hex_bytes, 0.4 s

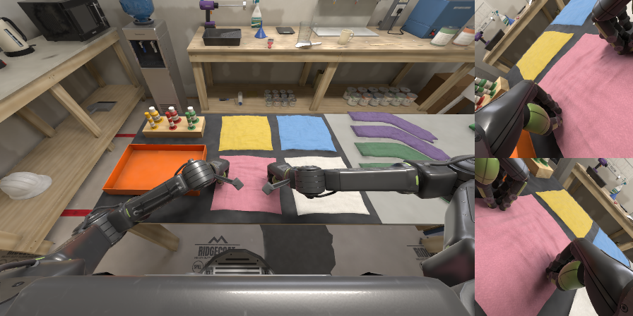R 131 540 298, -2 100 1, -29 -2 96, 0, tips 14 39 124, 21 46 124, 4 47 123, -13 47 122, -27 49 109. L -54 539 314, 0 100 2, -30 2 -95, 1, tips 14 -33 125, 21 -50 125, 4 -48 125, -13 -47 122, -28 -48 110. Base. Head 0 52. Camera 554, 0 79 62, 100 0 0

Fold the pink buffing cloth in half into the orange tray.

7FE804803800800800FFF80E87E79A7FC7AE7CE8007D37E58008008008008008007FF7FC803800800800FFF8505D96C47E490677180C87D7AF800800800800800800800800800800800
